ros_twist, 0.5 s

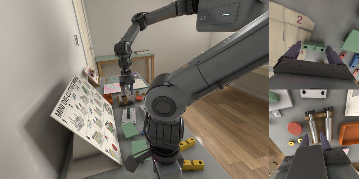R 500 -186 58, 0 0 -100, 100 0 0, 41. L 504 377 32, 1 3 -100, -7 -100 -3, 86. Base. Camera 606 572 439, -18 -89 -42, -97 23 -7

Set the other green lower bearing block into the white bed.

right_twist: {linear: {x: 0.000, y: 0.000, z: 0.000}, angular: {x: 0.00, y: 0.00, z: 0.00}}
right_gripper: {position: 0.041}
left_twist: {linear: {x: 0.000, y: -0.001, z: -0.002}, angular: {x: 0.00, y: 0.00, z: 0.00}}
left_gripper: {position: 0.062}
cmd_vel: {linear: {x: 0.000, y: 0.000}, angular: {z: 0.000}}
